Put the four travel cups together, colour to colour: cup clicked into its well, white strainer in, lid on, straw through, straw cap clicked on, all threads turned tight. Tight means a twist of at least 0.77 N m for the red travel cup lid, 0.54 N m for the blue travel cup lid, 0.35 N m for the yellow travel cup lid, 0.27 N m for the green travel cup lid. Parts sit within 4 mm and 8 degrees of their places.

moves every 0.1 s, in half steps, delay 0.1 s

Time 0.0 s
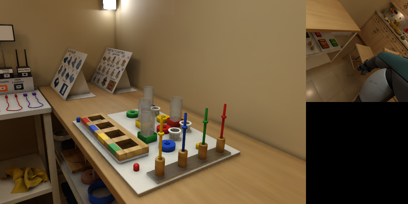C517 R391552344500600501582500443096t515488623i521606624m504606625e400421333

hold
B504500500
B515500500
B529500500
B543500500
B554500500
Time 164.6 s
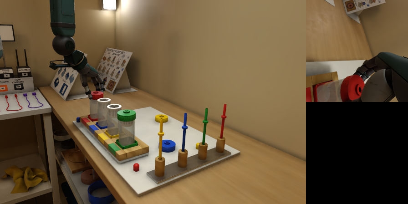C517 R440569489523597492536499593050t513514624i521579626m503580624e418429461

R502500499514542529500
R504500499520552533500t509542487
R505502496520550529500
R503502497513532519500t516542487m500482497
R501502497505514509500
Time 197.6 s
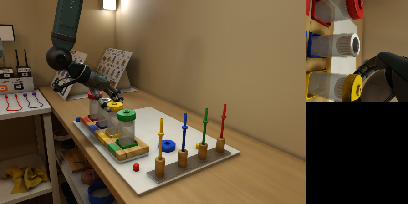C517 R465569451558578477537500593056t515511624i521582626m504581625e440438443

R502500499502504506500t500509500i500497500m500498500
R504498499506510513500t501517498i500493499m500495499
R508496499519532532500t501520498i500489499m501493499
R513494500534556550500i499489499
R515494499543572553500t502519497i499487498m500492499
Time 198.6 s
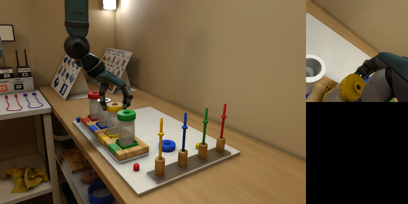C517 R467569451498599513598499521052t514513624i521580625m504580625e438429434

R497506491568578500500
R496506489567570492500
R497504492546544493500
hold
hold
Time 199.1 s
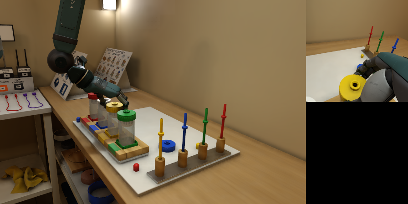C517 R467569450514584552596500473052t515513624i521580625m504580625e445440433

hold
Rt502510499i500495500m500497500
Rt499500500i500500499m500499500
R501500502498498501500t500498500i500502500m500502500
R501500504492492501500t500496500i500504500m500504500
R503498508468468505500t500495500i500506500m500506500
R504496511443442507500
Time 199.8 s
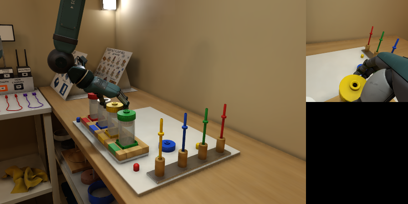C517 R467569451512587548597499478059t515509624i522583625m503583625e443437433

R502494512433424502500t500498500
R500496513435416495500
R498498511440414484500
R495500510443412475500
R490502508448414465500
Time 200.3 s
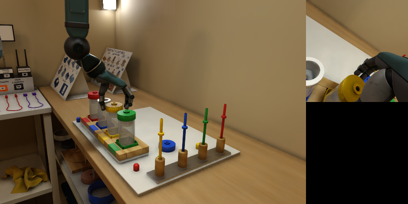C517 R467569452504600496588499547065t515506624i522587625m503587625e437429436

R487504504452418457500
R486506503454424446500
R485506501461432439500
R490504501475458458500
hold
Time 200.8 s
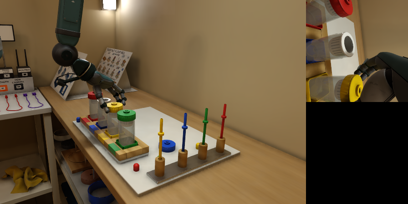C517 R465569451556579476539500592065t515506624i522587625m503587625e440439443

hold
R501500497500500500500
hold
R500500500
Rt500506500i500494500m501495500
R500500500
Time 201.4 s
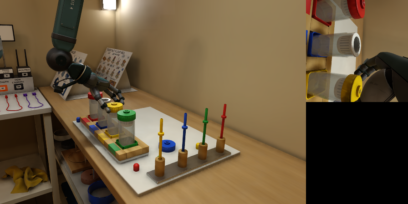C517 R466569452559577477537500593065t515507624i522587625m503587625e440439443

Ri500494500
R500500500501502502500t500504500i500495500m500496500
R500500500t500499500i499500500m500496500
Rm500496500
R500500500501502502500t501505500i500497500m500501500
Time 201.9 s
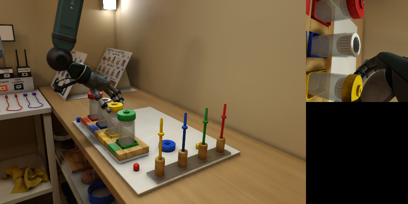C517 R466569452558578476537500593056t515510624i521581625m504580625e440439443

R502500499502504506500t501514499i500492500m500499500
R503498501506510513500t501520498i500488499m500497500
R508496499519532532500t501519497m500494499
R513496500534556550500t502519497i500486498m500493499
R514496497543574553500
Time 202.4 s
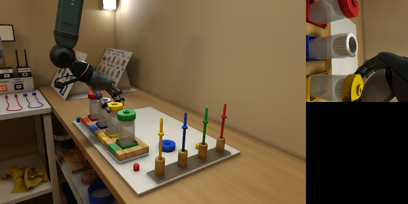C517 R466569452541588476552499586053t513513624i521580625m504581625e438432439

R511496496548580547500t504519498
R509498495551584538500
R508500493554584528500
R504500492559584518500
R501502491558578510500t506520498i498487498
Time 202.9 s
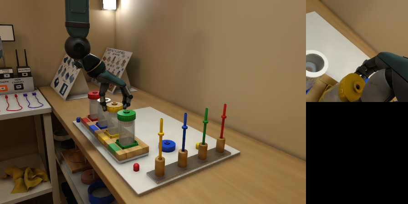C517 R467569451498600508596500529052t512512624i522579625m504579625e438430434

R500502494539550504500
R501502497517520501500
hold
hold
Rt503515498i500490499m500497500
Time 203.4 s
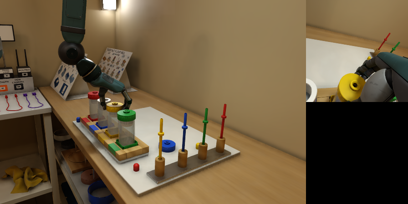C517 R467569451500595530600500499052t515512624i521579625m504578624e440432433

R501500502500498500500t501505500i500497500m500499500
R501500502498498501500t500499500i500501500m500501500
R499500504493490498500t500497500i500503500m500503500
R498500507473462494500t500495500i500505500m500505500
R499498511451434491500t500495500i500506500m500507501
R498498511442418484500t500497500i500504500
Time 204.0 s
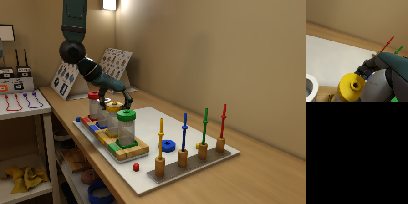C517 R467570451498599516599499517061t515508624i521584626m503582624e438430434

R493498511444414477500t501500500m501503501
R490502508447414467500
R487504506451416455500t500501500
R486506503455422443500
R485506501461432439500
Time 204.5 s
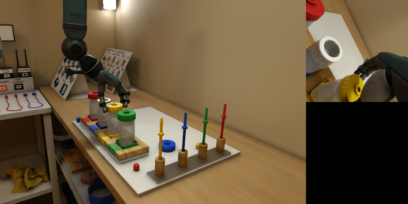C517 R466569452533592478559499581065t515507624i521587626m504587625e438433440

R492504501475460458500
R496502499490484484500
hold
R500500500500500500500
hold
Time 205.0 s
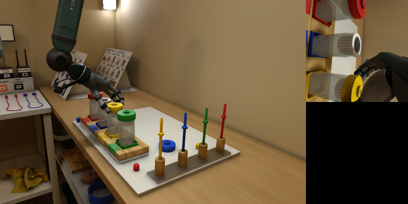C517 R465570451559577477537500593065t515507624i521587626m504587625e441439443

Rt500505500i500496500m500495500
hold
Rt500505500i500496500m500495500
R502500499501502502500t500504500i500496500m500495500
Rt500499500i500495500m500495500
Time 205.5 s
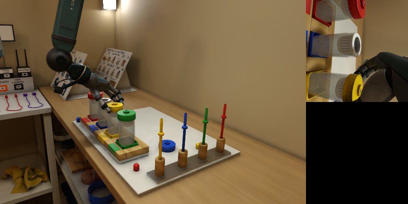C517 R466570452559577477537500593057t515511624i521583626m504582626e441439443

Rt501500500i500500499m499500500
R500500500501502502500t501517498i500492499m500496499
R500500500501502504500t502534493i499483497m500492497
R500498500504506507500t503543488i499474495m500486496
R504498501515522525500
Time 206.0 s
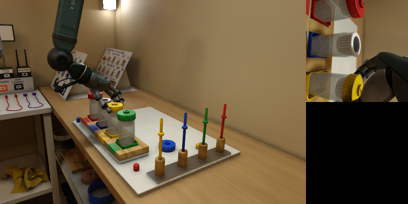C517 R466570452557579476538500592052t515513624i521581625m504580625e440438443

R509496501525542542500t504542487i499471493m500483496
R511496501531554547500
R510498499531556540500i500473494
R506498500521538525500
hold
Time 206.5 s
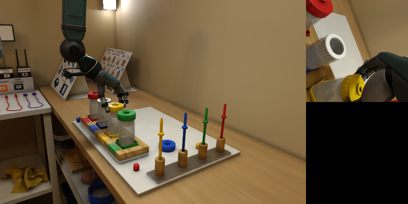C517 R467570451519596481571500571051t512513624i521579625m503579624e437430437

hold
Rt509543486m501485497
R497500503503504503500
R499500503511518509500
R503500501520534516500
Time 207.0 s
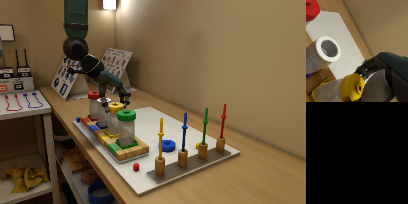C517 R467570451515597483574500567051t512514624i523580626m504579624e437429437

R503500501527544518500t510542487i498472493
R503500501527544516500
R501500504518528509500
R499500504
hold
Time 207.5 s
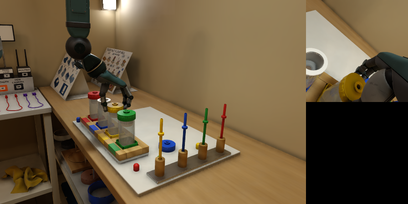C517 R467570451501600498591501542051t512514624i523579626m504579624e437429434

Rt511543487i497472493m501485498
R500500506504504501500
R499500504512518504500
R501500502521532506500
R500502500527538506500t512543487
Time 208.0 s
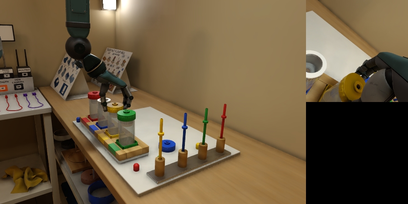C517 R467570451498600502594501535051t512514624i521579626m504579624e438429434

R500502500527538506500
R500502500518526504500
Rt517543486
hold
hold
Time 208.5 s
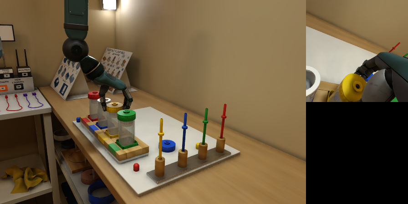C517 R467570451497599516599501516050t507514624i522579626m504579624e439430434

R501502497519524500500t520543486
R501502496532540500500
R503502495525532500500
Rt523544486m499484497
R506502498504508501500
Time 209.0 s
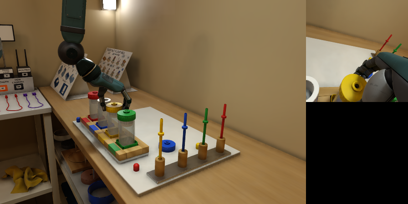C517 R466569451500595530600500500050t505514623i522578626m505580625e440432434

R505502496t526544485
hold
R504502494504508499500
R504502494510514499500
R504504492516520499500
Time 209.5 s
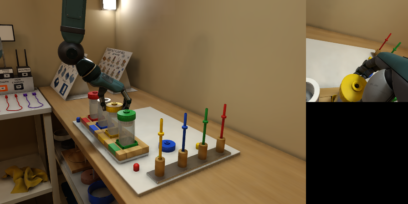C517 R466569452500595532600500498050t505515623i522578626m504580625e440432434

R504504492514518497500
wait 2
Ri497472492
Rt518533492i498478495m499487498
Rt508511500i499492499m500495500
Rt500499500i500501500m500501500
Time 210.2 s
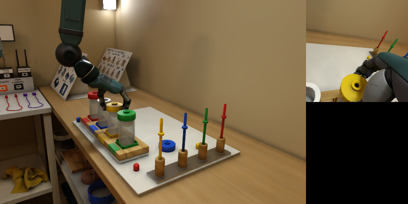C517 R466569452503593536600500493050t504515623i522579626m504581625e441434434

Rt501497500i500504500m500503500
Rt502496500i500505500m500505500
Rt507485500i499515499m500515500
Rt510485500i499510499m500510500
Rt509492501i499505500m500503500
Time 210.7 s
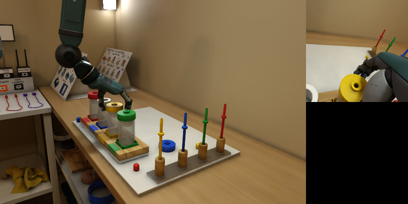C517 R467570451504593537600500490077t510501623i522592625m504593625e442434433

R499496498t505501501i500499500
R500482500i500498500
R500462500
R502434499
R506416500498498501500t501501500
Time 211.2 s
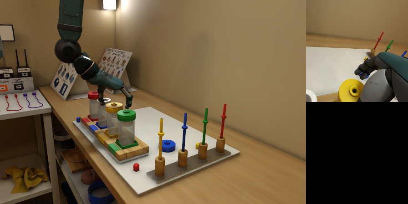C517 R467562451504593537599500490074t514502624i521590625m504591625e437427431

R525422500491492499500
R546448499482484498500
R563494500478478497500
R571536497475476496500
R574562494473476496500
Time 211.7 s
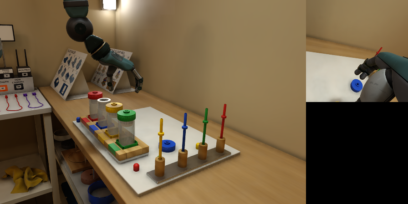C517 R479555450502597523600497504073t515503624i521590625m504591625e431419427

R573568490473476496500
R571568486473474496500
R573570484475474496500
R573570484475476496500
R572570482475476496500
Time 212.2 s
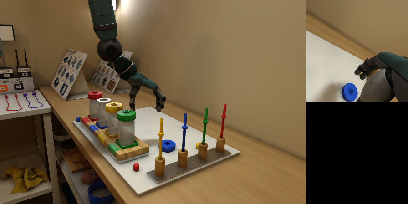C517 R498573447502600501596498528073t515503624i521590625m504591625e445437428

R571566478475476496500
R566562478478476497500
R551548481482482498500
R533532487489488498500
R516516492
